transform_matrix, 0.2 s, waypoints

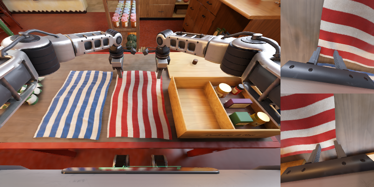R 574 -109 818, 0 0 -100, 100 0 0, 43. L 580 118 817, 0 0 -100, -100 0 0, 43. Base. Head 0 54. Camera 113 0 1255, 58 0 -81, 0 -100 0
right matrix: 0.002 1.000 0.002 0.574 1.000 -0.002 -0.001 -0.109 -0.001 0.002 -1.000 0.818; gripper: 0.043
left matrix: 0.004 -1.000 0.001 0.580 -1.000 -0.004 -0.003 0.118 0.003 -0.001 -1.000 0.817; gripper: 0.043
base: 0.000 0.000 0.000
head: 0.000 0.948

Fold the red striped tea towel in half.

right matrix: 0.002 1.000 0.003 0.574 1.000 -0.002 -0.001 -0.109 -0.001 0.003 -1.000 0.815
left matrix: 0.004 -1.000 0.002 0.580 -1.000 -0.004 -0.002 0.118 0.002 -0.002 -1.000 0.814
head: 0.001 0.946
